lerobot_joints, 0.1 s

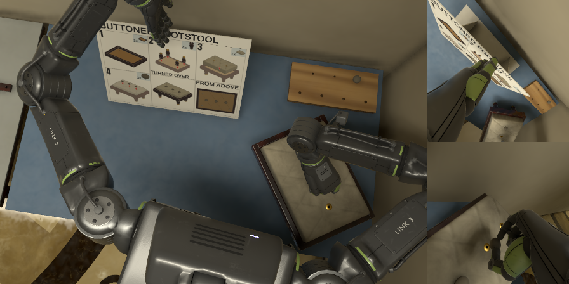R joints 98 37 -113 125 104 -104 -148, 289 -214 194, 0 -1 -100, -57 -82 1, 9, tips 17 30 107, 18 62 108, 7 45 64, -10 43 57, -22 41 52. L joints 78 49 -48 90 98 -102 137, 515 204 391, 13 -88 -46, 1 -46 89, 30, tips 55 -104 75, 27 -144 97, 4 -154 102, -18 -145 98, -40 -123 85. Torso joints 456. Base. Camera 113 21 1236, 17 6 -98, 31 -95 0
{"right_j1.pos": 97.9, "right_j2.pos": 36.6, "right_j3.pos": -112.8, "right_j4.pos": 125.0, "right_j5.pos": 104.3, "right_j6.pos": -103.9, "right_j7.pos": -147.8, "right_grip.pos": 9, "right_thumb_x.pos": 17.1, "right_thumb_y.pos": 29.6, "right_thumb_z.pos": 106.9, "right_index_x.pos": 17.9, "right_index_y.pos": 62.1, "right_index_z.pos": 108.3, "right_middle_x.pos": 6.7, "right_middle_y.pos": 44.6, "right_middle_z.pos": 64.4, "right_ring_x.pos": -10.1, "right_ring_y.pos": 42.7, "right_ring_z.pos": 57.3, "right_little_x.pos": -22.1, "right_little_y.pos": 41.3, "right_little_z.pos": 51.9, "left_j1.pos": 77.7, "left_j2.pos": 49.3, "left_j3.pos": -47.9, "left_j4.pos": 89.6, "left_j5.pos": 97.8, "left_j6.pos": -101.9, "left_j7.pos": 137.4, "left_grip.pos": 31, "left_thumb_x.pos": 55.2, "left_thumb_y.pos": -103.8, "left_thumb_z.pos": 74.8, "left_index_x.pos": 27.1, "left_index_y.pos": -143.7, "left_index_z.pos": 96.6, "left_middle_x.pos": 3.8, "left_middle_y.pos": -153.6, "left_middle_z.pos": 102.0, "left_ring_x.pos": -17.6, "left_ring_y.pos": -144.6, "left_ring_z.pos": 98.0, "left_little_x.pos": -39.5, "left_little_y.pos": -123.1, "left_little_z.pos": 84.8, "t1.pos": 455.5, "forward.pos": 0.0, "left.pos": 0.0, "turn_left.pos": 0.0}

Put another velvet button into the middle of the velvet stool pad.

{"right_j1.pos": 97.8, "right_j2.pos": 36.3, "right_j3.pos": -113.0, "right_j4.pos": 125.9, "right_j5.pos": 103.8, "right_j6.pos": -104.3, "right_j7.pos": -148.1, "right_grip.pos": 0, "right_thumb_x.pos": 16.9, "right_thumb_y.pos": 32.0, "right_thumb_z.pos": 104.8, "right_index_x.pos": 18.9, "right_index_y.pos": 56.0, "right_index_z.pos": 105.1, "right_middle_x.pos": 6.7, "right_middle_y.pos": 45.1, "right_middle_z.pos": 63.8, "right_ring_x.pos": -10.1, "right_ring_y.pos": 42.9, "right_ring_z.pos": 57.0, "right_little_x.pos": -21.8, "right_little_y.pos": 41.3, "right_little_z.pos": 51.7, "left_j1.pos": 77.7, "left_j2.pos": 49.2, "left_j3.pos": -47.9, "left_j4.pos": 89.5, "left_j5.pos": 97.8, "left_j6.pos": -101.9, "left_j7.pos": 137.3, "left_grip.pos": 31, "left_thumb_x.pos": 55.4, "left_thumb_y.pos": -104.2, "left_thumb_z.pos": 75.1, "left_index_x.pos": 27.0, "left_index_y.pos": -143.8, "left_index_z.pos": 96.6, "left_middle_x.pos": 3.9, "left_middle_y.pos": -153.5, "left_middle_z.pos": 102.1, "left_ring_x.pos": -17.8, "left_ring_y.pos": -144.5, "left_ring_z.pos": 98.0, "left_little_x.pos": -39.5, "left_little_y.pos": -123.1, "left_little_z.pos": 84.8, "t1.pos": 455.5, "forward.pos": -0.2, "left.pos": 0.0, "turn_left.pos": 0.0}
